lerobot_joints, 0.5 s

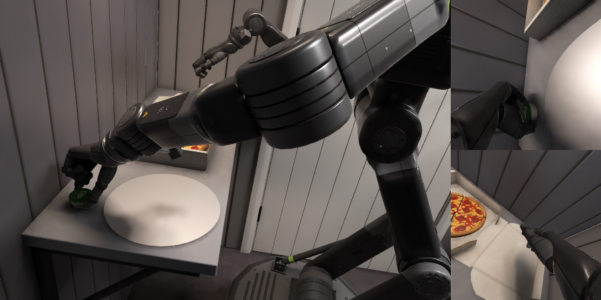R joints 15 22 -12 114 21 -85 11, 456 -210 922, 0 0 -100, 98 18 0, 0, tips 65 96 80, 23 80 105, 5 84 111, -13 78 106, -32 69 91. L joints 54 56 -87 84 23 -27 25, 538 364 819, 29 37 -88, -82 58 -2, 23, tips 15 -19 124, 15 -71 125, 6 -43 72, -10 -40 64, -21 -39 57. Torso joints 384. Base. Camera 161 826 1248, 19 -86 -47, -96 -27 12
{"right_j1.pos": 14.7, "right_j2.pos": 21.9, "right_j3.pos": -12.4, "right_j4.pos": 114.2, "right_j5.pos": 20.9, "right_j6.pos": -85.2, "right_j7.pos": 10.6, "right_grip.pos": 0, "right_thumb_x.pos": 64.6, "right_thumb_y.pos": 95.9, "right_thumb_z.pos": 79.9, "right_index_x.pos": 23.0, "right_index_y.pos": 80.2, "right_index_z.pos": 104.7, "right_middle_x.pos": 4.5, "right_middle_y.pos": 84.2, "right_middle_z.pos": 111.0, "right_ring_x.pos": -13.0, "right_ring_y.pos": 78.2, "right_ring_z.pos": 106.1, "right_little_x.pos": -31.9, "right_little_y.pos": 68.8, "right_little_z.pos": 91.1, "left_j1.pos": 53.8, "left_j2.pos": 56.1, "left_j3.pos": -87.1, "left_j4.pos": 83.8, "left_j5.pos": 22.8, "left_j6.pos": -27.0, "left_j7.pos": 24.8, "left_grip.pos": 24, "left_thumb_x.pos": 15.2, "left_thumb_y.pos": -19.3, "left_thumb_z.pos": 124.3, "left_index_x.pos": 15.2, "left_index_y.pos": -70.8, "left_index_z.pos": 125.5, "left_middle_x.pos": 6.3, "left_middle_y.pos": -43.5, "left_middle_z.pos": 71.5, "left_ring_x.pos": -9.6, "left_ring_y.pos": -40.1, "left_ring_z.pos": 63.5, "left_little_x.pos": -20.9, "left_little_y.pos": -39.3, "left_little_z.pos": 57.1, "t1.pos": 384.5, "forward.pos": 0.0, "left.pos": 0.0, "turn_left.pos": 0.0}

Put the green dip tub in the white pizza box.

{"right_j1.pos": 14.7, "right_j2.pos": 21.9, "right_j3.pos": -12.4, "right_j4.pos": 114.2, "right_j5.pos": 20.9, "right_j6.pos": -85.2, "right_j7.pos": 10.6, "right_grip.pos": 0, "right_thumb_x.pos": 64.0, "right_thumb_y.pos": 96.0, "right_thumb_z.pos": 79.3, "right_index_x.pos": 23.1, "right_index_y.pos": 80.7, "right_index_z.pos": 105.3, "right_middle_x.pos": 4.5, "right_middle_y.pos": 84.2, "right_middle_z.pos": 110.9, "right_ring_x.pos": -12.9, "right_ring_y.pos": 78.1, "right_ring_z.pos": 106.0, "right_little_x.pos": -32.2, "right_little_y.pos": 69.5, "right_little_z.pos": 91.7, "left_j1.pos": 63.3, "left_j2.pos": 60.1, "left_j3.pos": -90.4, "left_j4.pos": 94.7, "left_j5.pos": 29.9, "left_j6.pos": -35.4, "left_j7.pos": 22.4, "left_grip.pos": 8, "left_thumb_x.pos": 15.1, "left_thumb_y.pos": -24.6, "left_thumb_z.pos": 123.3, "left_index_x.pos": 15.4, "left_index_y.pos": -65.5, "left_index_z.pos": 124.6, "left_middle_x.pos": 6.3, "left_middle_y.pos": -43.5, "left_middle_z.pos": 68.4, "left_ring_x.pos": -9.6, "left_ring_y.pos": -40.7, "left_ring_z.pos": 61.5, "left_little_x.pos": -21.0, "left_little_y.pos": -40.3, "left_little_z.pos": 55.3, "t1.pos": 384.3, "forward.pos": 0.1, "left.pos": 0.0, "turn_left.pos": 0.0}
